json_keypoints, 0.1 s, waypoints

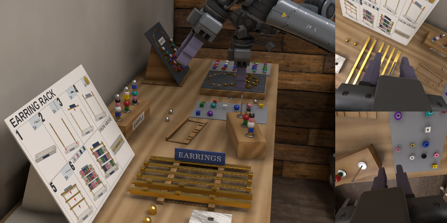R 260 -84 140, -1 1 -100, -5 -100 -1, 22. L 431 301 327, 57 7 -82, 14 -99 1, 40. Base. Camera 364 1515 655, 8 -93 -36, -100 -9 1
{"right": {"points": [261.1, -84.8, 259.6, 261.4, -62.8, 139.7, 259.1, -105.1, 139.5]}, "left": {"points": [362.7, 292.3, 425.3, 434.7, 271.6, 326.9, 426.3, 330.9, 326.5]}, "base": [0.0, 0.0, 0.000]}

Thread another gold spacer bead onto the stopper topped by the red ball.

{"right": {"points": [264.7, -132.2, 208.4, 266.1, -111.0, 88.4, 263.1, -153.3, 88.4]}, "left": {"points": [363.7, 292.4, 426.6, 434.7, 272.1, 327.3, 426.5, 331.5, 327.5]}, "base": [0.0, 0.4, 0.000]}
